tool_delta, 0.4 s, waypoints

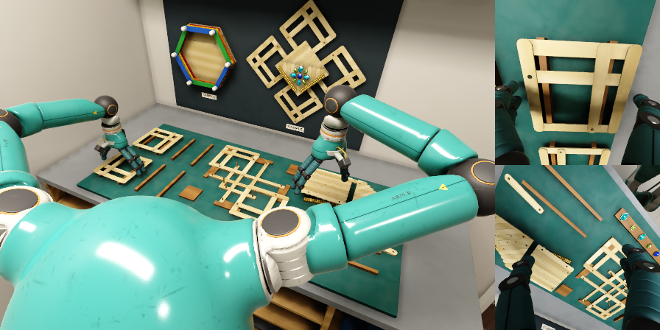R 207 519 617, -2 100 1, -95 -1 -32, 126, tips 0 -75 146, 12 74 147, -12 74 147. L -442 675 879, -1 100 0, -90 -1 44, 126, tips 0 90 136, 12 -89 137, -12 -89 137. Base. Camera 1507, 1 60 80, 100 -2 0

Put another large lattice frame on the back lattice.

Rt500500500i500500500m500500500 L500500504500500500500t500490507i500511507m500511507 B500500500
